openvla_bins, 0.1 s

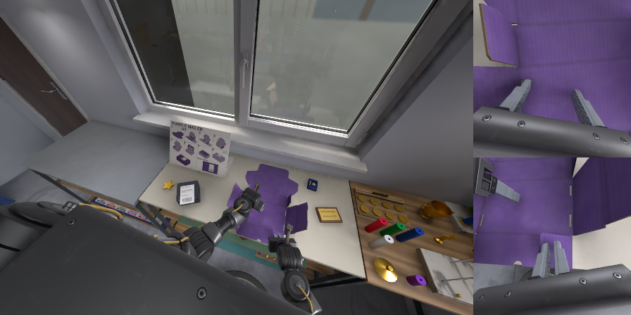R 195 382 758, 6 13 99, 100 4 -6, 9. L 104 272 895, 19 44 88, 81 43 -39, 75. Base. Camera 864, 0 -67 -74

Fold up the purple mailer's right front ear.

125 128 118 105 131 133 97 128 128 128 128 128 128 173 128 128 128
